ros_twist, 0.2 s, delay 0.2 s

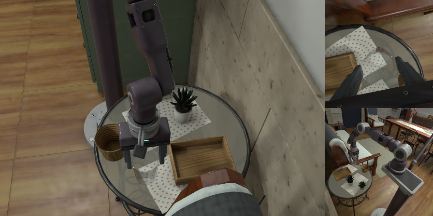R 614 76 723, 0 0 -100, 1 -100 0, 71. Camera 1028 39 1461, -61 11 -78, 16 99 2

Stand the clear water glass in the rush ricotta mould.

twist: {linear: {x: -0.150, y: -0.107, z: 0.097}, angular: {x: 0.00, y: 0.00, z: 0.00}}
gripper: {position: 0.065}
